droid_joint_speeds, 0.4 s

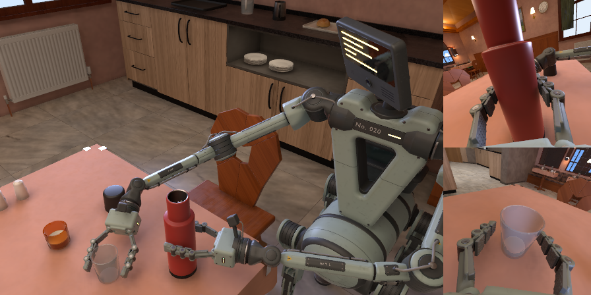R joints 47 44 -32 53 -72 41 -63, 817 -388 37, 81 47 -35, 49 -87 -1, 91. L joints 63 7 -79 72 8 4 -126, 668 -273 119, 42 -91 0, -91 -42 0, 71. Torso joints 294. Camera 1099 239 803, -65 -55 -53, -65 76 1

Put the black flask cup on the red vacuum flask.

[-0.02, 0.04, 0.00, 0.07, 0.00, -0.01, 0.05, 0.15, 0.00, 0.00, 0.00, 0.00, 0.00, 0.00, 0.00, 0.50, 0.000]
